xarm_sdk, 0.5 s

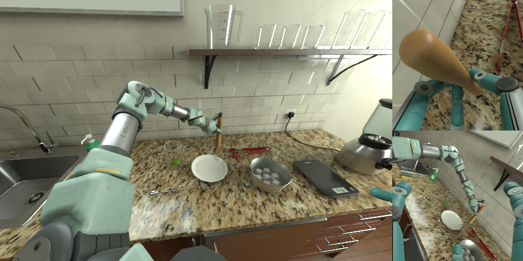R 382 -112 402, 2 100 -7, 100 -2 1, 142, tips 0 -82 147, 71 41 147, -71 41 147. L 724 390 144, 78 -10 -61, -13 -99 0, 15, tips 0 29 150, 7 -5 147, -7 -5 147. Camera 98 57 556, 67 54 -51, 62 -78 0
right.set_servo_cartesian([382.3, -112.2, 402.5, 173.7, -85.9, 94.9])
right.set_gripper_position(850)
right.move_thumb(0.0, -81.8, 146.7)
right.move_index(70.7, 40.8, 146.7)
right.move_middle(-70.7, 40.8, 146.7)
left.set_servo_cartesian([723.7, 390.0, 144.0, -179.9, -52.1, -7.4])
left.set_gripper_position(88)
left.move_thumb(0.0, 28.6, 149.6)
left.move_index(7.3, -4.8, 146.9)
left.move_middle(-7.3, -4.9, 147.1)

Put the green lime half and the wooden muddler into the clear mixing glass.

right.set_servo_cartesian([381.0, -113.0, 402.8, 172.1, -86.0, 96.5])
left.set_servo_cartesian([642.0, 425.9, 231.1, -179.8, -52.1, -7.4])
left.set_gripper_position(0)
left.move_thumb(0.0, 15.8, 144.9)
left.move_index(4.6, 4.0, 143.0)
left.move_middle(-4.6, 4.4, 142.0)
